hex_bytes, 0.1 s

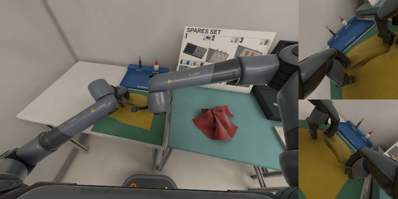R 9 488 338, -1 100 1, -3 -1 100, 0, tips 18 43 121, 25 59 124, 6 59 123, -14 43 56. L -143 489 395, -1 100 2, -26 2 -97, 38, tips 17 -20 123, 26 -76 124, 6 -73 123, -13 -41 66. Base. Head 2 50. Camera 1257, 0 76 64, 100 0 0

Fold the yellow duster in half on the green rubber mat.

800800800800800800FFF8008008008008008008008008008008008008047F18018008008006D88018137FE8077F37FA8007F07FB800800800800800800800800
